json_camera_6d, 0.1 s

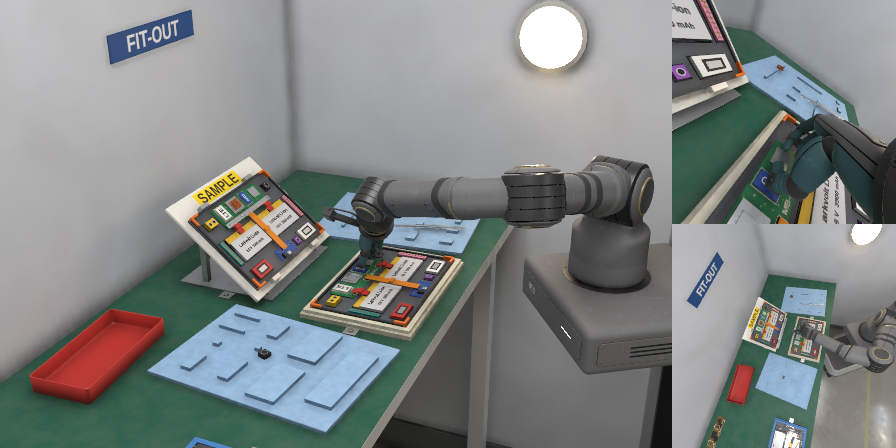R 58 77 1651, -20 86 47, 40 -36 84, 9, tips 14 23 91, 15 53 91, 6 37 53. Base. Camera 764, -3 -91 -41
{"arm": {"position": [0.058, 0.077, 1.651], "rotation": [-0.895, -0.356, 0.270, 0.398, -0.362, 0.843], "gripper": 0.009, "thumb": [0.014, 0.023, 0.091], "index": [0.015, 0.053, 0.091], "middle": [0.006, 0.037, 0.053]}, "base": [0.000, 0.000, 0.000]}

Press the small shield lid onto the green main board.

{"arm": {"position": [0.059, 0.076, 1.650], "rotation": [-0.895, -0.355, 0.271, 0.399, -0.364, 0.842], "gripper": 0.000, "thumb": [0.014, 0.022, 0.091], "index": [0.015, 0.052, 0.092], "middle": [0.006, 0.037, 0.053]}, "base": [0.000, 0.000, 0.000]}
